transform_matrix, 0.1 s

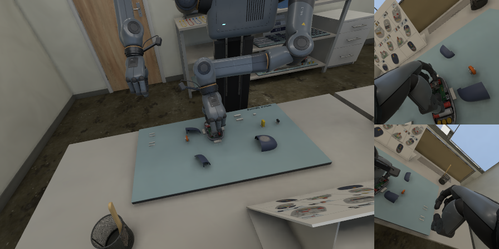R 401 -399 936, 0 0 -100, 100 0 0, 2, tips 17 33 108, 25 59 109, 6 44 75, -13 40 67. L 463 -165 795, -11 -4 -99, -93 -34 12, 18, tips 17 -22 107, 26 -70 109, 6 -44 75, -13 -40 67. Base. Camera 992 -180 1259, -77 -11 -63, -3 99 -14
right matrix: 0.003 1.000 -0.003 0.401 1.000 -0.003 0.004 -0.399 0.004 -0.003 -1.000 0.936; gripper: 0.002; thumb: 0.017 0.033 0.108; index: 0.025 0.059 0.109; middle: 0.006 0.044 0.075; ring: -0.013 0.040 0.067
left matrix: 0.338 -0.934 -0.112 0.463 -0.941 -0.335 -0.041 -0.165 0.001 0.119 -0.993 0.795; gripper: 0.018; thumb: 0.017 -0.022 0.107; index: 0.026 -0.070 0.109; middle: 0.006 -0.044 0.075; ring: -0.013 -0.040 0.067
base: 0.000 0.000 0.000

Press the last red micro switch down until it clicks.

right gripper: 0.003; index: 0.025 0.060 0.109; middle: 0.006 0.044 0.074; ring: -0.013 0.040 0.066
left matrix: 0.337 -0.935 -0.111 0.463 -0.942 -0.334 -0.041 -0.166 0.001 0.119 -0.993 0.794; gripper: 0.019; thumb: 0.018 -0.023 0.108; middle: 0.006 -0.044 0.074
